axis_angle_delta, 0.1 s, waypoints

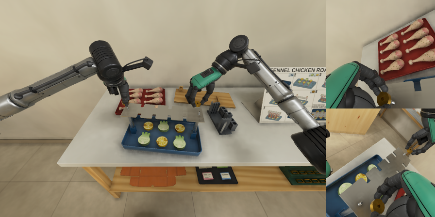R 511 -140 207, 0 0 -100, -18 98 0, 21, tips 15 29 124, 23 65 125, 6 65 125, -10 43 55, -22 42 51. L 519 153 211, 0 -1 -100, -94 -34 0, 20, tips 15 -28 124, 24 -62 125, 6 -64 125, -10 -43 57, -22 -41 51. Base. Head 0 34. Camera 137 0 498, 76 0 -65, 0 -100 0

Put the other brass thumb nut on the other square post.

right position: -2.5 -0.4 0.3; rotation: 0.01 0.02 1.00 18.4; gripper: 0.7; thumb: 0.1 0.9 -0.2; index: -0.1 -0.5 -0.2; middle: 0.0 -0.3 -0.1; ring: 0.0 0.0 0.0; little: 0.1 0.0 0.0
left position: 0.0 -0.1 0.1; rotation: 0.46 -0.01 -0.89 0.5; gripper: 0.5; thumb: 0.0 -0.7 -0.1; index: -0.1 0.3 -0.1; middle: 0.1 0.5 -0.1; ring: 0.1 0.0 -0.1; little: 0.0 -0.1 0.0
base: 0.0 0.0 0.0
head: -0.1 0.0
